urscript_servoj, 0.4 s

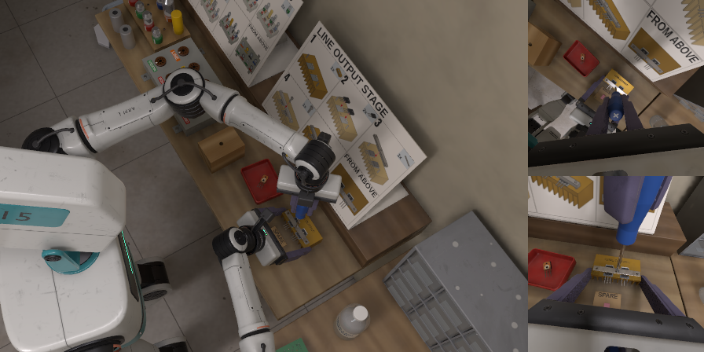R joints 65 17 -89 105 -159 80 80, 533 23 29, 69 15 -71, 21 -98 0, 112. L joints 103 7 -94 61 -78 94 115, 543 25 182, 1 0 -100, 87 -50 1, 27. Torso joints 302. Base. Camera 258 -380 1415, 17 38 -91, 95 -32 4
servoj([1.1411, 0.3002, -1.5574, 1.8334, -2.7672, 1.3935, 1.3984]) # right
rq_move(32) # right
servoj([1.7970, 0.1177, -1.6399, 1.0706, -1.3575, 1.6372, 2.0012]) # left
rq_move(201) # left
set_torso([0.302])
set_base([0.000, 0.000, 0.0000])

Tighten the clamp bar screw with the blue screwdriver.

servoj([1.1410, 0.3006, -1.5575, 1.8341, -2.7683, 1.3935, 1.3989]) # right
rq_move(52) # right
servoj([1.7677, 0.1205, -1.5937, 1.0705, -1.3995, 1.6601, 1.0528]) # left
rq_move(255) # left
set_base([0.000, 0.000, 0.0001])
